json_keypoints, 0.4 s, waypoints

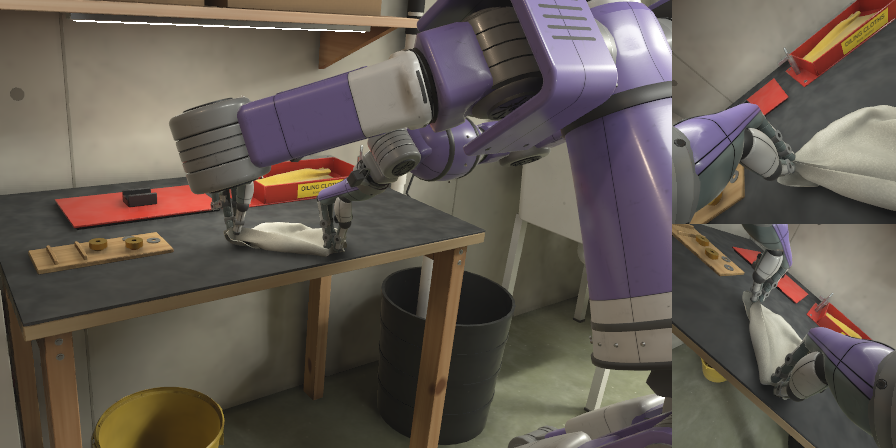R 461 128 20, 3 1 -100, 98 18 3, 0, tips 14 36 126, 26 48 125, 3 50 126, -10 43 56. L 577 269 36, 5 -1 -100, -100 5 -5, 0, tips 15 -34 125, 22 -46 124, 8 -47 125, -10 -43 56. Base. Camera -403 722 433, 77 -54 -34, -55 -83 7
{"right": {"points": [457.3, 126.9, 140.4, 450.9, 125.8, 20.2, 470.6, 129.3, 20.8], "thumb": [14.0, 35.7, 125.6], "index": [25.9, 48.2, 124.9], "middle": [2.7, 50.1, 125.5], "ring": [-9.9, 42.8, 55.7]}, "left": {"points": [571.1, 269.4, 155.4, 567.3, 269.2, 35.1, 587.2, 268.2, 36.1], "thumb": [14.6, -33.9, 125.1], "index": [22.4, -45.9, 124.1], "middle": [7.6, -46.9, 125.3], "ring": [-9.9, -42.8, 55.7]}, "base": [0.0, 0.0, 0.000]}

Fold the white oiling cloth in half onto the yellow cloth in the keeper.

{"right": {"points": [457.1, 126.6, 157.8, 450.8, 125.3, 37.6, 470.4, 128.9, 38.2], "thumb": [17.4, 61.7, 115.8], "index": [20.6, 37.8, 120.5], "middle": [4.8, 39.9, 119.6], "ring": [-9.9, 42.8, 55.6]}, "left": {"points": [571.2, 269.5, 155.5, 567.4, 269.3, 35.1, 587.3, 268.4, 36.1], "thumb": [17.1, -57.8, 116.4], "index": [20.0, -37.4, 120.3], "middle": [4.6, -37.1, 119.4], "ring": [-9.9, -42.0, 56.2]}}
